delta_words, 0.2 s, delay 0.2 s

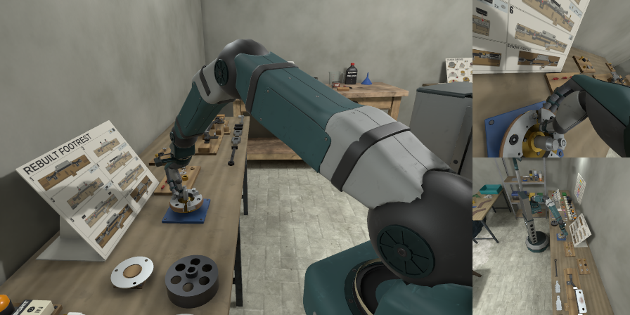R -219 452 798, 5 99 -11, -53 12 84, 21, tips 8 16 125, 21 51 123, 5 54 123. Base. Camera 508, -2 39 92, 100 4 0

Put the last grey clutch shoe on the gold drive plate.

R up 1 tipaway 0 open 19t510482499i501506503m500498499
